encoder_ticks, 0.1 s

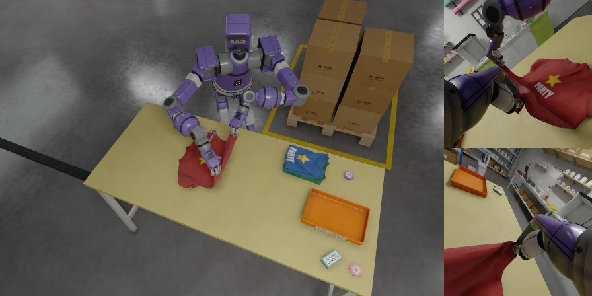R joints 93 52 -58 85 65 -57 12, 653 -260 181, 14 4 -99, 94 30 15, 0, tips 18 46 122, 16 59 126, 4 51 123, -12 50 122. L joints 103 20 -81 122 42 -75 59, 428 -115 182, 11 -10 -99, -73 67 -15, 0, tips 15 -42 122, 17 -58 125, 4 -55 125, -13 -51 122. Torso joints 420. Base. Camera 1437 -327 1432, -59 8 -80, 20 98 -5
3104,2636,1394,3021,2788,1401,2188,0,18,46,122,16,59,126,4,51,123,-12,50,122,3222,2274,1122,3433,2531,1196,2721,0,15,-42,122,17,-58,125,4,-55,125,-13,-51,122,420,0,0,2048

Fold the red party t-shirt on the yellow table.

3099,2590,1381,2985,2757,1411,2198,0,19,69,109,19,37,117,5,47,121,-12,50,122,3203,2312,1111,3423,2532,1228,2688,0,19,-68,109,19,-39,117,5,-46,121,-13,-52,122,420,0,0,2048
